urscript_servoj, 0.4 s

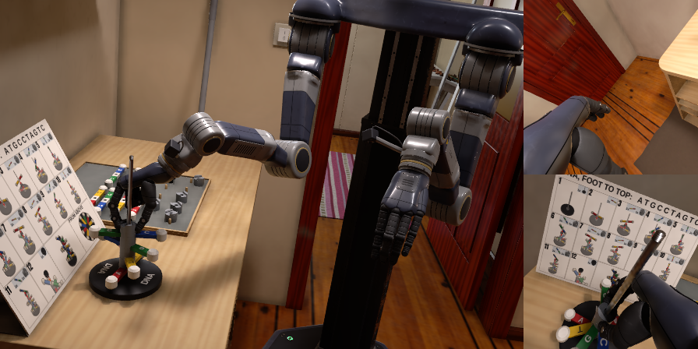R joints -9 32 27 78 -38 -72 65, 594 -364 883, 31 6 -95, 23 -97 1, 23, tips 15 27 124, 24 66 125, 6 65 125, -10 43 56, -22 42 51. L joints -9 18 -5 114 -7 -96 12, 472 126 951, 0 0 -100, -100 0 0, 96, tips 15 12 123, 21 -106 124, 4 -106 125, -13 -107 122, -28 -104 102. Torso joints 615. Base. Camera 1460 254 1417, -87 -35 -35, -41 90 12
servoj([-0.1633, 0.5560, 0.4678, 1.3574, -0.6699, -1.2601, 1.1392]) # right
rq_move(193) # right
set_thumb([0.015, 0.027, 0.124]) # right
set_index([0.024, 0.066, 0.125]) # right
set_middle([0.006, 0.065, 0.125]) # right
set_ring([-0.010, 0.043, 0.056]) # right
set_little([-0.022, 0.042, 0.051]) # right
servoj([-0.1633, 0.3180, -0.0929, 1.9830, -0.1279, -1.6704, 0.2067]) # left
rq_move(0) # left
set_thumb([0.015, 0.012, 0.123]) # left
set_index([0.021, -0.106, 0.124]) # left
set_middle([0.004, -0.106, 0.125]) # left
set_ring([-0.013, -0.107, 0.122]) # left
set_little([-0.028, -0.104, 0.102]) # left
set_torso([0.615])
set_base([0.000, 0.000, 0.0000])

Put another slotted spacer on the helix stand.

servoj([-0.1630, 0.5563, 0.4675, 1.3543, -0.6704, -1.2591, 1.1400]) # right
rq_move(176) # right
set_thumb([0.015, 0.023, 0.124]) # right
set_index([0.024, 0.071, 0.125]) # right
set_middle([0.006, 0.069, 0.125]) # right
set_ring([-0.010, 0.042, 0.056]) # right
set_little([-0.021, 0.042, 0.052]) # right
servoj([-0.1633, 0.3184, -0.0929, 1.9820, -0.1278, -1.6702, 0.2067]) # left
set_base([0.000, 0.000, 0.0003])
